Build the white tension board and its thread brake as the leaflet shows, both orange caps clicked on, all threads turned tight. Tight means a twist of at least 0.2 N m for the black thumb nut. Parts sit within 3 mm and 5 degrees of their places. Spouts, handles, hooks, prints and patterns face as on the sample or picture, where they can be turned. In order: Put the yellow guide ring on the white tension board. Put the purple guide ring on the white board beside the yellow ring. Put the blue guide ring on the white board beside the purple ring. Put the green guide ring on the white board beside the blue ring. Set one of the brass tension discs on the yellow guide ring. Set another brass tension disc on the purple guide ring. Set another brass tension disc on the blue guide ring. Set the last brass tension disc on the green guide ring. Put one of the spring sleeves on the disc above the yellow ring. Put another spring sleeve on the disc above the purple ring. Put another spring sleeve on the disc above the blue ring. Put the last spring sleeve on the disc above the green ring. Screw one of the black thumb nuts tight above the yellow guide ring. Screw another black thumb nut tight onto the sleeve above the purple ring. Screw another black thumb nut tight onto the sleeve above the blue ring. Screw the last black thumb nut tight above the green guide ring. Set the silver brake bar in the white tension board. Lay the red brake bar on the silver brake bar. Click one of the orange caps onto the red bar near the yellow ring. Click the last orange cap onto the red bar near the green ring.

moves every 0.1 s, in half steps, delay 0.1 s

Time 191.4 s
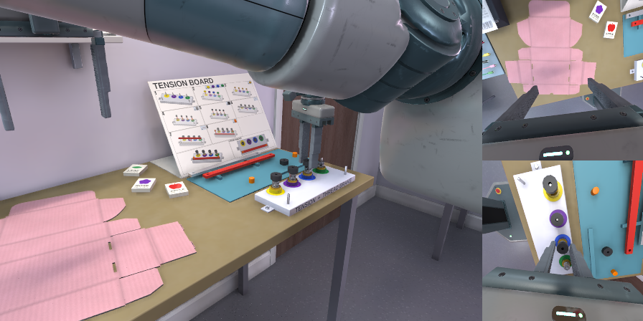C520 R553581458500600500453500588037e621503507 L432529374500600500580500560128e442475290

R503500499500496500463
hold
hold
hold
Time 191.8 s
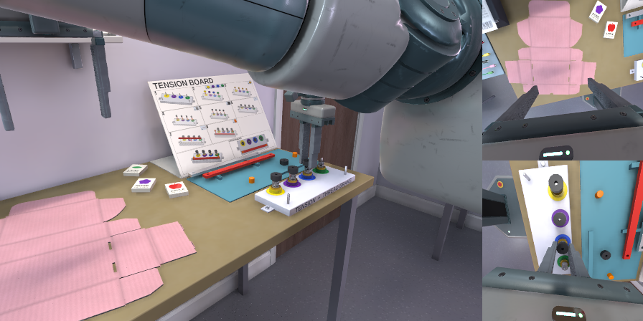C520 R553581458500600500451500587029e621503507 L432529374500600500580500560128e442475290

R503498499501508503500
R503498499500546500500
R503498499500590500500
R503498499500626500500e504512501
R503498499502642501500
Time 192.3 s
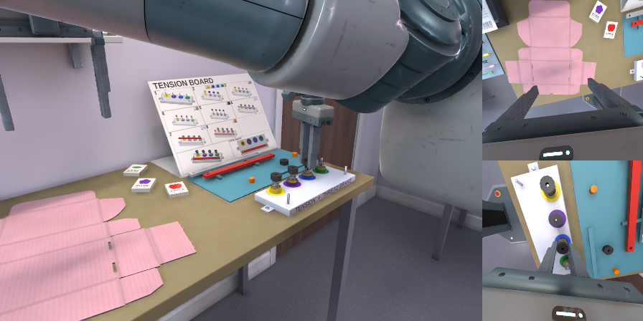C520 R553581458500600500478500598029e621504507 L432529374500600500580500560128e442475290

R503498499500646500500
R503498499500646500500
R503498499500646500500
R503498499500648500500e501512498
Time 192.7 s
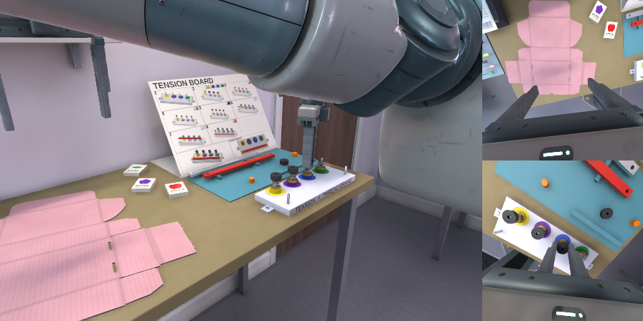C520 R553581458500600500557500582029e622507507 L432529374500600500580500560128e442475290

R503498499500648500500
R503498499500648500500
R503498499500646500500
R503498499500646500500
